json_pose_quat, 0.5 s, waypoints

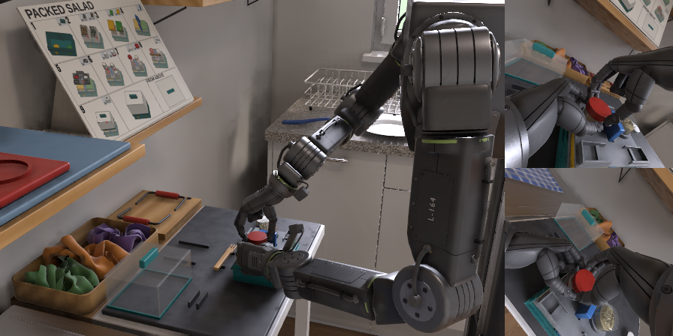R 392 -60 113, 0 1 -100, 98 18 0, 36, tips 10 14 104, 20 62 106, 5 62 105, -8 34 48, -18 34 44. L 392 -54 94, 10 -95 -31, -99 -11 1, 21, tips 13 -15 105, 13 -60 106, 5 -38 53, -9 -36 47, -18 -35 43. Base. Camera 159 960 684, 22 -90 -37, -97 -23 1
{"right": {"position": [0.392, -0.060, 0.113], "rotation": [0.003, -0.641, -0.767, -0.002], "gripper": 0.036, "thumb": [0.010, 0.014, 0.104], "index": [0.020, 0.062, 0.106], "middle": [0.005, 0.062, 0.105], "ring": [-0.008, 0.034, 0.048], "little": [-0.018, 0.034, 0.044]}, "left": {"position": [0.392, -0.054, 0.094], "rotation": [0.394, 0.604, -0.538, 0.437], "gripper": 0.021, "thumb": [0.013, -0.015, 0.105], "index": [0.013, -0.060, 0.106], "middle": [0.005, -0.038, 0.053], "ring": [-0.009, -0.036, 0.047], "little": [-0.018, -0.035, 0.043]}, "base": [0.000, 0.000, 0.000]}

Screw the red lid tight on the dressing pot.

{"right": {"position": [0.392, -0.060, 0.114], "rotation": [-0.001, -0.657, -0.754, -0.001], "gripper": 0.021, "thumb": [0.013, 0.026, 0.103], "index": [0.019, 0.056, 0.105], "middle": [0.005, 0.057, 0.104], "ring": [-0.008, 0.034, 0.047], "little": [-0.018, 0.035, 0.043]}, "left": {"position": [0.392, -0.054, 0.093], "rotation": [0.393, 0.604, -0.538, 0.437], "gripper": 0.007, "thumb": [0.015, -0.037, 0.100], "index": [0.016, -0.038, 0.098]}}
